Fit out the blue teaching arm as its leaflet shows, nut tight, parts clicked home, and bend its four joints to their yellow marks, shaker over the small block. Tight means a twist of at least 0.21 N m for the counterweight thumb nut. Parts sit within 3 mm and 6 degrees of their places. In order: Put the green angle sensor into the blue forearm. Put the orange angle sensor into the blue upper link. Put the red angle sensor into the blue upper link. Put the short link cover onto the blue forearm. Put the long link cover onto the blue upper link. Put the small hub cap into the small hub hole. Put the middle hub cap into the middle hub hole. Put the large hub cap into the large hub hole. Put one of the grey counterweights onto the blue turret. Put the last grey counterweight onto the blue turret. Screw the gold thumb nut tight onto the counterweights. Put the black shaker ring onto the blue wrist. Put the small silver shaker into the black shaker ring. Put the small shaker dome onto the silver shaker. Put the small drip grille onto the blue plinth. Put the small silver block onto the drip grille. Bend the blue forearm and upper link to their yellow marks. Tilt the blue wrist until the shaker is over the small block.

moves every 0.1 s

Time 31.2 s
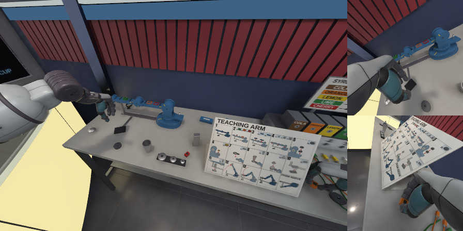C538 R659640304500600500438500578015t522538653i529573655m506574654e667538185 L410599371500600498495498400030t521468653i530417655m505417655e334562260 E503539

R500442500500505501500e494496478
R500442500500505500500e494495480
R499442500500505500500e495494485
R498443502500505500500e496495488
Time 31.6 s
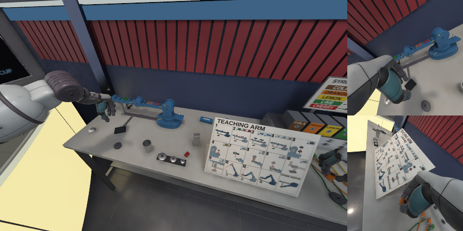C538 R659616304500600500443500582015t522538653i529573655m506574654e664537176 L410600371500600498495498400030t521468653i530417655m505417655e334563260 E503539

R494442505500506501500e497496492
R487445508499506501500e499497498
R479450513499506500500e501497503
R471455519500506500500e504499512
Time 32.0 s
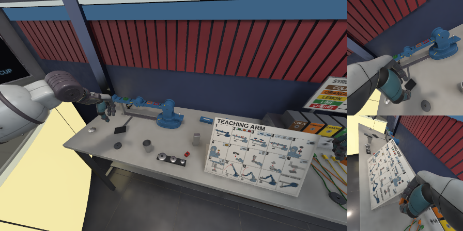C538 R654593307500600500451500587015t522538653i529573655m506574654e664535174 L410599371500600498495498400030t521468653i530417655m505417655e334562260 E503539

R462467524500507500500
R456475528500507500500
R453487530500506501500
R451493531500505501500
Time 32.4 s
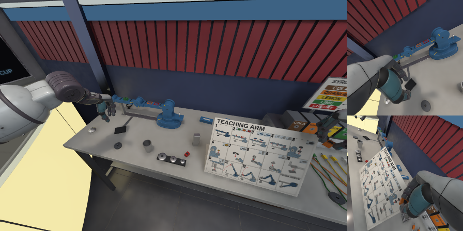C538 R637582318500600500459500591015t522538653i529573655m506574654e667535184 L411600372500600498495498400030t521468653i530417655m505417655e334563260 E503539

R450498531500505500500
R450499531500505500500
R450500531501505500500
R450500531501505500500
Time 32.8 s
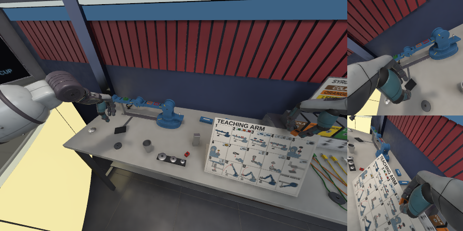C538 R616582331500600499466501594015t522538653i529573655m506574654e670538203 L410600372500600498495498400030t521468653i530417655m505417655e334563260 E503539

R450500531501505500500
R450500531500505501500
R451500532500505500500
R451500532501505500500e493509560
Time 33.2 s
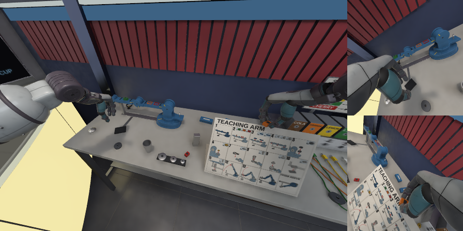C538 R596582344499600499473501596015t522538653i529573655m506574654e669543227 L410600372500600498495498400030t521468653i530417655m505417655e334563260 E503539

R450500531501505500500e489508561
R450499530501505500500e485508562
R450501531500505500500e482509562
R451501531500505500500
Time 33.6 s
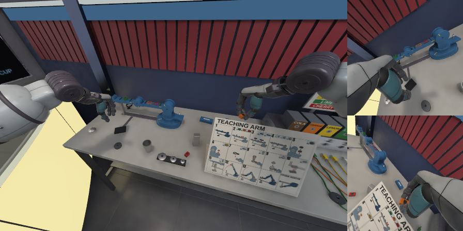C538 R575582356499600499480501598015t522538653i529573655m506574654e663546252 L410600371500600498495498400030t521468653i530417655m505417655e334563260 E503539

R450501531500504500500
R450501531501505500500
R450502531501505499500e468504557
R450502531501505499500e465501555
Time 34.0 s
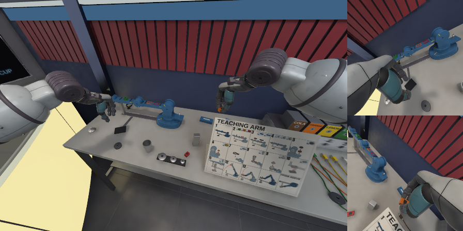C538 R555582369499600499487501599015t522538653i529573655m506574654e651549277 L410600372500600498495498400030t521468653i530417655m505417655e334563260 E503539

R450503531500505500500e462502552
R450505531500505500500e460504549
R451507531501505500500e458504545
R451509530501505500500i500490497m500496499e457504542
